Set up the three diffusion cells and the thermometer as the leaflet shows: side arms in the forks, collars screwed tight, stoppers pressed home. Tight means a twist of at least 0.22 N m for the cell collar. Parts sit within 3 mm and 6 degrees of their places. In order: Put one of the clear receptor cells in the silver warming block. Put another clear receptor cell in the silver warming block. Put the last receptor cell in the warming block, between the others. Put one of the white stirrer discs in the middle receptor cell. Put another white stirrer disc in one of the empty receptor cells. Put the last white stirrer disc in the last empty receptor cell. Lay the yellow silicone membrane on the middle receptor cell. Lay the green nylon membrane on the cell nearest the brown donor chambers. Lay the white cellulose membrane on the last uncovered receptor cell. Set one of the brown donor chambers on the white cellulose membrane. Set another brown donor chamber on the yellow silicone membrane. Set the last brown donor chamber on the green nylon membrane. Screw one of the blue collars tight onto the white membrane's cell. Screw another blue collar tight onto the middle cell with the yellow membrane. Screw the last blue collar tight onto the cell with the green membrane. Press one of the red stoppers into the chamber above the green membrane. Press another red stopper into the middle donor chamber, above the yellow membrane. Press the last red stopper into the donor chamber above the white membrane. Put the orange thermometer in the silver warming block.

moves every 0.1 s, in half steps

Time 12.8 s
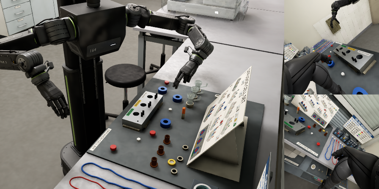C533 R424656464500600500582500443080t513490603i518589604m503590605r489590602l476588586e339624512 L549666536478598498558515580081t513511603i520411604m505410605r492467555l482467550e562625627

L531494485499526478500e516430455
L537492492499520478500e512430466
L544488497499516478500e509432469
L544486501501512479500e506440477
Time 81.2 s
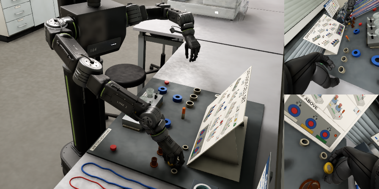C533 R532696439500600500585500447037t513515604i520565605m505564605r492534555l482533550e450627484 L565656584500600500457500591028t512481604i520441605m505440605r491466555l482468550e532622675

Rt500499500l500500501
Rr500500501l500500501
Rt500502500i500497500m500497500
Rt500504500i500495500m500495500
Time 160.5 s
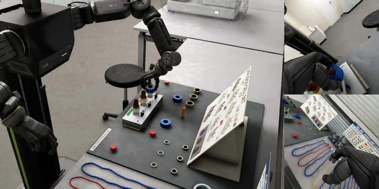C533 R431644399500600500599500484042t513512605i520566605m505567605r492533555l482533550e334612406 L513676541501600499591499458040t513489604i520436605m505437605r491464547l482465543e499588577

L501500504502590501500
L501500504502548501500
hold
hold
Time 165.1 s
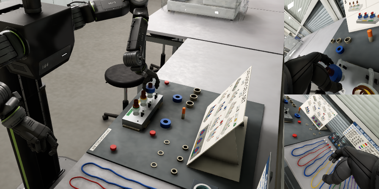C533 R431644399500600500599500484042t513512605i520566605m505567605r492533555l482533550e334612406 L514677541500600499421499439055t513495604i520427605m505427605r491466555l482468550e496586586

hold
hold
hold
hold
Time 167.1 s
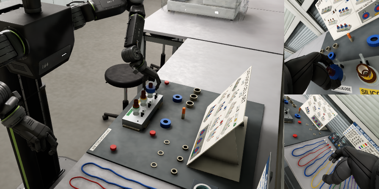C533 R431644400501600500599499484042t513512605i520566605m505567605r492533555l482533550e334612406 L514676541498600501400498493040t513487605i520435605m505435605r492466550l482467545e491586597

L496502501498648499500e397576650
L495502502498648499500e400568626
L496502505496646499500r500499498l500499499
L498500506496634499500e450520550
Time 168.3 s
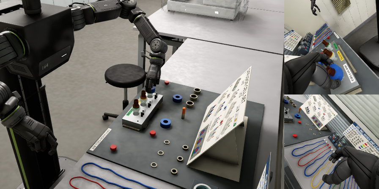C533 R430644399500600500599499484042t513512605i520566605m505567605r492533555l482533550e334613406 L514677541501600502535498594040t513487605i520435605m505434605r492465548l482466543e481600614

L498500499497648503500e573510403
L499500502499648504500
L499500502499648504500e568494388
Re500500500 L498502499501648503500e565462370
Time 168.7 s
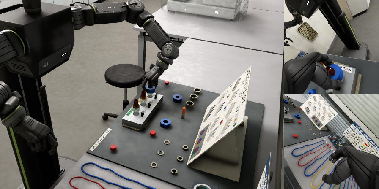C533 R431644399500600500599500484042t513512605i520566605m505567605r492533555l482533550e334612406 L514677541501600500590499543040t513487605i520435605m505434605r492465548l482466543e491601600

L498500499501648503500e560426351
L500500500502648501500e548408341
L503498503504648501500e532412346
L502498505504648499500e516428372
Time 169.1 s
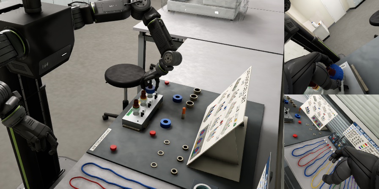C533 R431644399500600500599500484042t513512605i520566605m505567605r492533555l482533550e334612406 L514677541501600499595499468040t514488605i520435605m505435605r492465548l482466543e499590579

L501500504504624499500
L499500502502584501500
L499500502
hold
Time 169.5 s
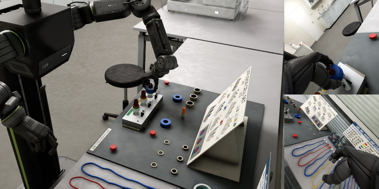C533 R431644399500600500599500484042t513512605i520566605m505567605r492533555l482533550e334612406 L514677541500600500572500430040t514488605i520435605m505435605r492465548l482466543e499584569

hold
Lt499476494i499511498m500511497r500499499l500499499
hold
Lt499488498i499506499m500506499
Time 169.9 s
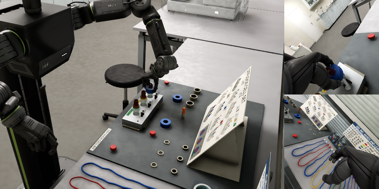C533 R431644399500600500599500484042t513512605i520566605m505567605r492533555l482533550e334612406 L514677541500600500571500429040t513488604i520435605m505435605r492465547l482465543e499584568

Lt501500500i499500500m500501500r500501501l500501501
Lt501501500i500499500m500499500r500501501l500501501
Lt501501500i500498500m500498500
Lt500501500i500498500m500498500
Lt500502500i500497500m500497500
Lt499506500i500494500m500494500r500500502l501501502
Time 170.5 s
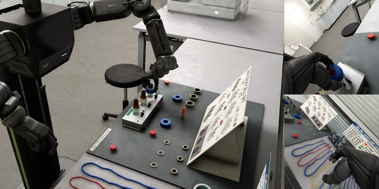C533 R431644399500600500599500484042t513512605i520566605m505567605r492533555l482533550e334612406 L514677541500600500571500429047t514491605i520432605m505432605r492466548l482466543e499584568

Lt499505500r500499504l501501504
Lt499503500r500501504
Lr500500502
L499498504500476500500r500500502l500500501
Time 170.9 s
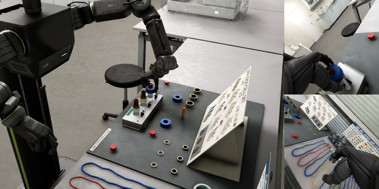C533 R431644399500600500599500484042t513512605i520566605m505567605r492533555l482533550e334613406 L514677541500600500571500429056t513495605i520427605m505427605r492466552l482467547e499584568

L499498504500432500500r500500502l500500501e499512525
L499498504500390500500l500500501e498532559
L499500504500362500500t500499500r500500502l500500501e491546590
L499500504500350500500l500500502e482558617
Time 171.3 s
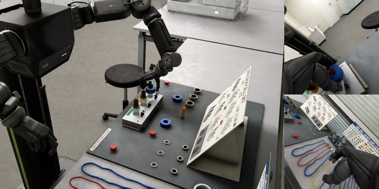C533 R431644399500600500599500484042t513512605i520566605m505567605r492533555l482533550e334612407 L514677541501600501597499475056t513495605i520427605m505427605r492466554l482467548e499587575

L498500506500346500500e466562637
L499498504498344499500e450558646
L499498504498342499500r500501501e436558649
L499496504498342499500
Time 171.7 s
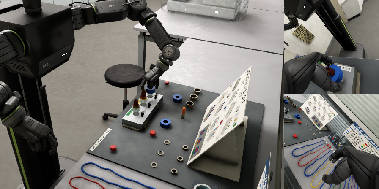C533 R431644400500600500599500484042t513512605i520566605m505567605r492533555l482533550e334612407 L514677541501600501585498553055t513494605i520427605m505427605r492466555l482467550e493596595

L499496504498342499500
L499496502496342499500
Re503498499 L499498502496342499500e416514597
L498496499496348499500
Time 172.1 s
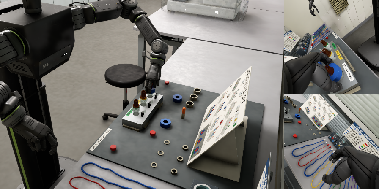C533 R431644400500600500599500484042t513512605i520566605m505567605r492533555l482533550e334613406 L514678542500600504519496598055t513494605i520427605m505427605r492467556l482467550e482599613

L496496499494360498500e433514561
L496492494492372497500
L494494492493380495500
L496492492495382496500
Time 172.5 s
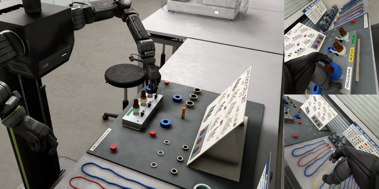C533 R431644400500600500599500484042t513512605i520566605m505567605r492533555l482533550e334613406 L513678542498600503453496588055t513494605i520427605m505427605r492467556l482467550e473601621

L498494493496378494500
L504492495496366494500
L506492496496358492500
L506492496497354490500
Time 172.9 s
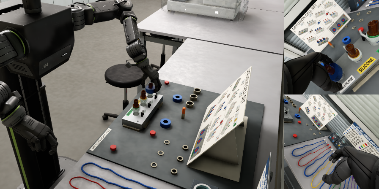C533 R431644400500600500599500484042t513512605i520566605m505567605r492533555l482533550e334613406 L513678542497600502408497538055t513494605i520427605m505427605r492467556l482467550e475603619

L502494494498360493500e580510414
L498496495499378496500e592464393
Re500494500 L497496497501400496500e591418375
L499496504504416495500e580392371
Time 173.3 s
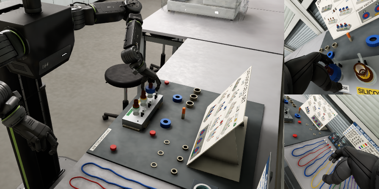C533 R431644400500600500599500484042t513512605i520566605m505567605r492533555l482533550e334613406 L513678540498600498403498477055t513494605i520427605m505427605r492467556l482467550e487601606

L503494510506424496500e562396374
L505492510506436496500e543418392
L503492510505456498500e524450426
Le512472460
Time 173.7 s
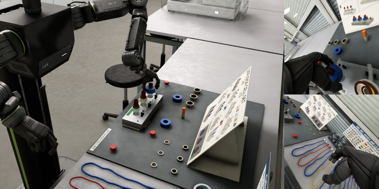C533 R431644399500600500599500484042t513512605i520566605m505567605r492533555l482533550e334612406 L514677541500600500415500448055t513494605i520427605m505427605r492467556l482467550e495588590

hold
hold
L499500502
hold
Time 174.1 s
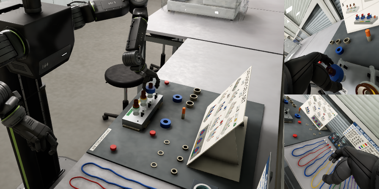C533 R431644400500600500599500484042t513512605i520566605m505567605r492533555l482533550e334612406 L514677541500600500416500446055t513494605i520427605m505427605r492467556l482467550e496587587

Lt500495500i500505500m500505500
hold
Li500505500m500505500
Lt499496500i500505500m500505500
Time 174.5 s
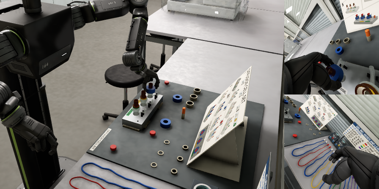C533 R431644399500600500599500484042t513512605i520566605m505567605r492533555l482533550e334612406 L514677541500600501416500446046t513490605i520432605m505432606r492467556l482467550e496587587

Lt499496500i500505500m500505500
Li500505500m500505500
Lt500497500i500501500m500502499
Lt501488498i499504499m500505498r500500498l500499499
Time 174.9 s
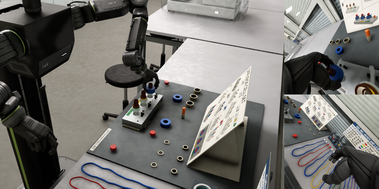C533 R431644399500600500599500484042t513512605i520566605m505567605r492533555l482533550e334612406 L514677541500600501416500446043t512490605i520435605m505434605r492467556l482467550e496587587

Lt502479496i499508499m500509497l501500498
Lt502476495i499510498m500510497r500500497
L499500502500520500500t502477495i499513498m500513497l501500498
L499500502500558500500r500500498l501500498
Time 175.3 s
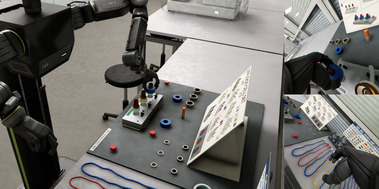C533 R431644399500600500599500484042t513512605i520566605m505567605r492533555l482533550e334612406 L514677541500600501414500449040t513487604i520435605m505435605r492467553l483467548e496587587

L497500501499598502500r500500498e461504590
L496500501499626502500t501477495r500500498l500500498e437530628
L496502501499640502500e414556652
L495502502498644499500r500500498l500500498e400566649
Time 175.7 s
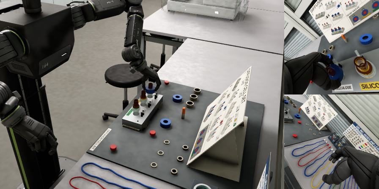C533 R431644400500600500599500484042t513512605i520566605m505567605r492533555l482533550e334612406 L514677541498600501400498509040t513488604i520435605m505435605r492467551l483467545e489589603

L495502502498644499500e401566628
L496502505496640499500t502477495r500500498l500499498e416552593
L496502505496634499500
L498502506494624498500e470512530
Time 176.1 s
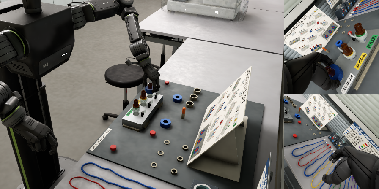C533 R431644399500600500599500484042t513512605i520566605m505567605r492533555l482533550e334612406 L513677541498600503432497573040t512487604i521435605m505434605r492467549l482466544e476597619

L501500504494614498500t503478495r499499499l500499499e493506508
Re500502500 L502500505496610499500e506518496
L501502504496614499500
L499500502496620501500
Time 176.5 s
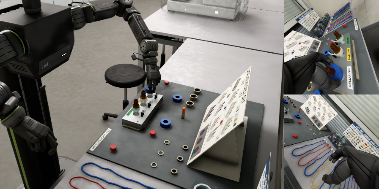C533 R430644399501600500599499484042t513512605i520566605m505567605r492533555l482533550e334613406 L514677542501600503484497599040t514486604i521434605m505434605r491466548l482465543e475599619

L497500501495630502500r500499499
L497500501496638505500
L497500501496644505500
L497500501499646504500e572514407
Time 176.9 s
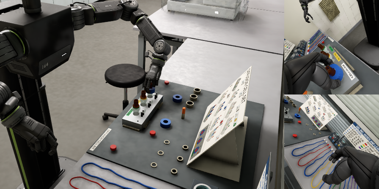C533 R431644399500600500599500484042t513512605i520566605m505567605r492533555l482533550e334613406 L514677541501600501552498585040t514487604i521434605m505434605r492465547l482465543e483602611

L497500501499646504500e571506398
L499500502501640503500e566492394
L499500502501610503500e551484410
L499500502501578503500
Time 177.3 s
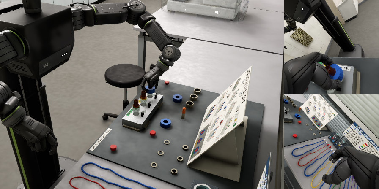C533 R431644399500600500599500484042t513512605i520566605m505567605r492533555l482533550e334613406 L514677541501600500594499534040t514487604i521435605m505435605r492465547l482465543e492601597

L499500502501552503500e525478449
Re498496499 L499500502502540501500e521476454
L499500502502536501500e519470454
L499500502502534501500e516470457
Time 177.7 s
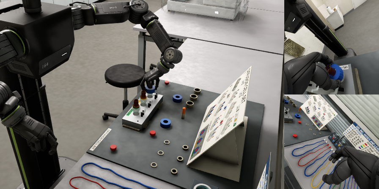C533 R431644400500600500599500484042t513512605i520566605m505567605r492533555l482533550e334612407 L514677541500600500599500512040t514487604i521435605m505435605r492465547l482465543e496598590

L499500502500532500500e516472457
L499500502500532500500e513472458
L499500502500532500500t499477495m500512497r500499500e510472461
L499500502500534500500e510476459
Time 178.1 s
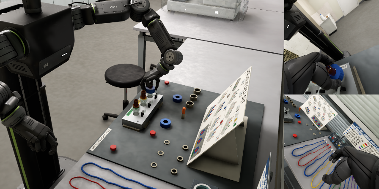C533 R431644399500600500599500484042t513512605i520566605m505567605r492533555l482533550e334612406 L514677541500600500600500495040t515487604i520435605m505435605r492465547l482465543e497593584

L501500503500534500500e510480459
L499500502500534500500e507478462
L499500502500532500500
L499500502501532498500e506482466
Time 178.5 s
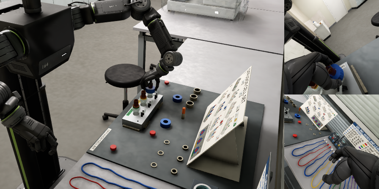C533 R430644399500600500599500484042t513512605i520566605m505567605r492533555l482533550e334612406 L514677541500600500598500478040t516487604i520435605m505435605r492464547l482465543e499590579

L499500502500526500500t496477495
L501500503500520500500
L501500503500516500500t494477495m500511498
L501500503500514500500e502492482
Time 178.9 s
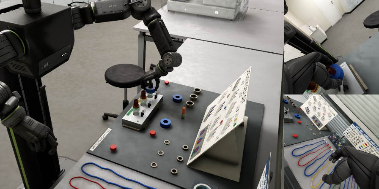C533 R430644399500600500599500484042t513512605i520566605m505567605r492533555l482533550e334612406 L514677541500600500595500468040t517487604i520435605m505435605r492464547l482465543e499589576

L499500502500500500500t493477495e501502498
hold
Lt492477495m501511497
hold
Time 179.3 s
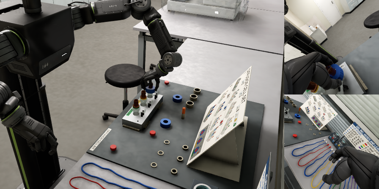C533 R431644400500600500599500484042t513512605i520566605m505567605r492533555l482533550e334612406 L514677542500600500595500469040t516487605i520435605m505435605r492464547l482465543e499589576

Lt492477494
Lt495480495i499512498m501510497
Lt496491498i500505499m500505499
Lt500501500i500499500m499500500
Lm500499500
Lt500501500i500498500m500498500
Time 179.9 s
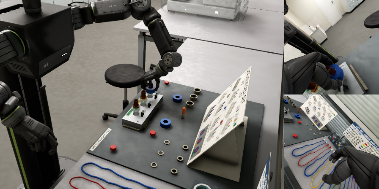C533 R431644399500600500599500484042t513512605i520566605m505567605r492533555l482533550e334612406 L514677541500600500595500469043t517489605i520433605m504434605r492464547l482465543e499589576

Lt499501500i500498500m501498500
Lt499503500i500496500m500496500
Lt498509500i500491500m500491500r500500503l500500502
Lt498510500i500490500m500489500r500501503l500501502
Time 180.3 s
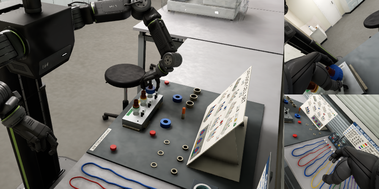C533 R431644399500600500599500484042t513512605i520566605m505567605r492533555l482533550e334612407 L514678541500600500595500469051t516493605i520429605m505430606r492464548l482465543e499589576

Lt498508500r500501506l500502505
Lt498504500l500501503
hold
L499498502500498500500t499500500r500500502l500500501
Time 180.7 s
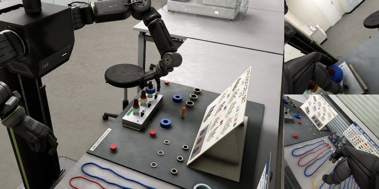C533 R431644399500600500599500484042t513512605i520566605m505567605r492533555l482533550e334612407 L514678541500600500595500469067t513501605i520422605m505421605r492466553l482467547e499589576

L497498501500468500500l500500501
L497496501500426500500e487522559
L497496501500386500500r500500501l500500501e476538596
L499494504500364500500r500501501l501500502e462552624
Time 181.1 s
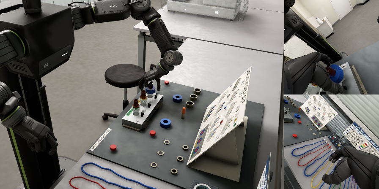C533 R431644399500600500599500484042t513512605i520566605m505567605r492533555l482533550e334612407 L514677541500600500600500496067t513500605i520422605m505421605r492466555l482467548e498591582

L498494506500354500500e446554638
L498492506500350500500e433548640
L501490504498348499500e426534631
L501490503498346499500
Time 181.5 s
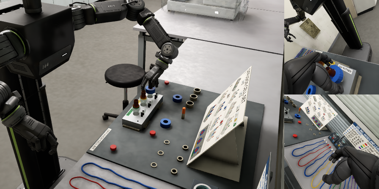C533 R431644400500600500599500484042t513512605i520566605m505567605r492533555l482533550e334613406 L514677542500600502575499566067t513500605i520422605m505421605r492467555l482467550e489598602

L499490502498346499500
L499490502496348499500
Re500500500 L506482500494378500500e433510567
L521472501492420499500
